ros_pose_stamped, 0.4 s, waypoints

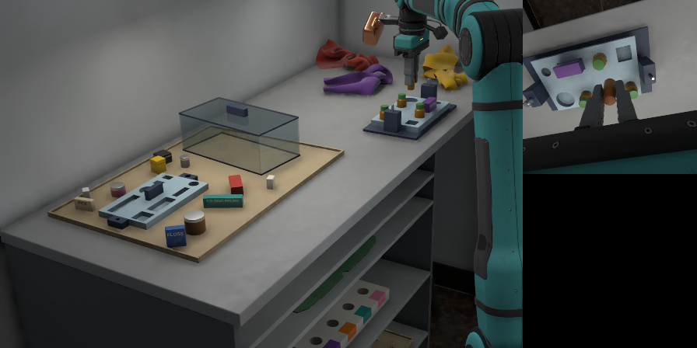R 467 -587 130, 0 0 -100, 8 100 0, 17. Base. Camera -153 1224 735, 47 -78 -41, -87 -49 -6
pose: {position: {x: 0.4672, y: -0.5872, z: 0.1296}, orientation: {x: 0.038, y: 0.999, z: 0.002, w: 0.001}}
gripper: {position: 0.0168}
base: {forward: 0.0000, left: 0.0000, turn_left: 0.000}

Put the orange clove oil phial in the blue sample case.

pose: {position: {x: 0.4371, y: -0.7202, z: 0.1159}, orientation: {x: 0.038, y: 0.999, z: -0.002, w: 0.000}}
gripper: {position: 0.0121}
